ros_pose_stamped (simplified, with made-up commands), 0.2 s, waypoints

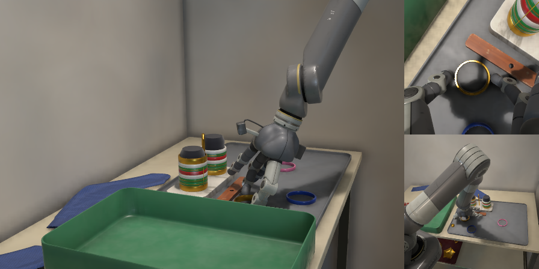R 530 40 29, 30 30 -91, 71 -71 0, 74, tips 0 -50 176, 30 122 159, 0 48 178, -30 125 157. Camera -20 888 433, 61 -75 -25, -78 -63 -2
pose: {position: {x: 0.5296, y: 0.0403, z: 0.0287}, orientation: {x: -0.902, y: -0.374, z: -0.200, w: 0.082}}
gripper: {position: 0.0741}
thumb: {thumb_x: 0.0000, thumb_y: -0.0498, thumb_z: 0.1758}
index: {index_x: 0.0303, index_y: 0.1223, index_z: 0.1592}
middle: {middle_x: 0.0000, middle_y: 0.0477, middle_z: 0.1779}
ring: {ring_x: -0.0303, ring_y: 0.1249, ring_z: 0.1567}

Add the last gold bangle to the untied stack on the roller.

pose: {position: {x: 0.5299, y: 0.0398, z: 0.0274}, orientation: {x: -0.902, y: -0.374, z: -0.201, w: 0.078}}
gripper: {position: 0.0648}
thumb: {thumb_x: 0.0000, thumb_y: -0.0418, thumb_z: 0.1758}
index: {index_x: 0.0303, index_y: 0.1251, index_z: 0.1565}
middle: {middle_x: 0.0000, middle_y: 0.0396, middle_z: 0.1779}
ring: {ring_x: -0.0303, ring_y: 0.1244, ring_z: 0.1564}
